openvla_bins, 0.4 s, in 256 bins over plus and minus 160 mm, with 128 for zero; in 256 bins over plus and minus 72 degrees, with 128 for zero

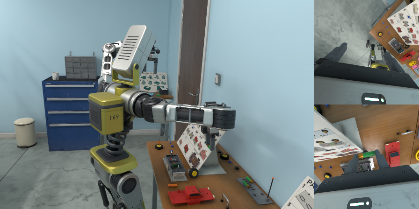R 279 216 1183, 5 96 28, 16 27 -95, 49. L -51 -236 1578, -4 96 27, 62 24 -75, 110. Base. Camera 721, 4 -96 -27

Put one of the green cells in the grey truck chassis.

59 120 162 128 127 132 90 128 128 128 128 128 128 255 128 128 128
